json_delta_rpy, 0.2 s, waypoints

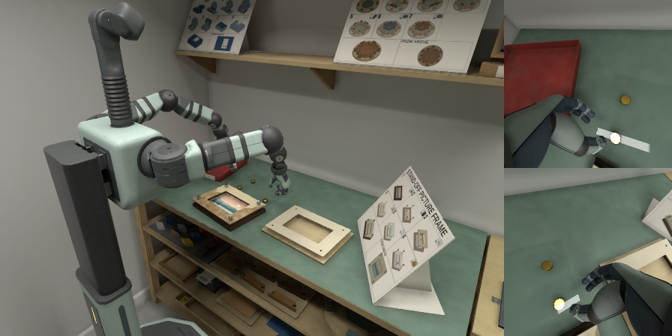R 597 -156 945, -2 61 -79, 40 -72 -57, 34, tips 12 17 105, 20 65 105, 5 62 106, -8 33 55. L 618 114 950, -10 -61 -79, -46 -67 58, 33, tips 13 -17 105, 20 -62 106, 5 -62 106, -8 -34 55. Base. Camera -343 -886 1617, 66 61 -43, 68 -74 -1

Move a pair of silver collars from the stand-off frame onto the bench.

{"right": {"position": {"x": -14.3, "y": 1.9, "z": 1.9}, "rotation": {"roll": -6.6, "pitch": -4.6, "yaw": 15.8}, "grip": 0.41, "thumb": {"thumb_x": 0.0, "thumb_y": 0.1, "thumb_z": 0.0}, "index": {"index_x": 0.0, "index_y": -3.0, "index_z": 0.0}, "middle": {"middle_x": -0.1, "middle_y": -0.3, "middle_z": -0.1}, "ring": {"ring_x": 0.0, "ring_y": 0.0, "ring_z": 0.1}}, "left": {"position": {"x": -16.1, "y": -7.2, "z": 2.1}, "rotation": {"roll": 6.3, "pitch": -5.1, "yaw": -15.8}, "thumb": {"thumb_x": 0.0, "thumb_y": -0.7, "thumb_z": 0.0}, "index": {"index_x": 0.0, "index_y": 0.1, "index_z": 0.0}, "middle": {"middle_x": 0.0, "middle_y": 0.2, "middle_z": -0.1}, "ring": {"ring_x": 0.0, "ring_y": -0.2, "ring_z": 0.2}}, "base": {"forward": 0.1, "left": -0.2, "turn_left": 0.0}}
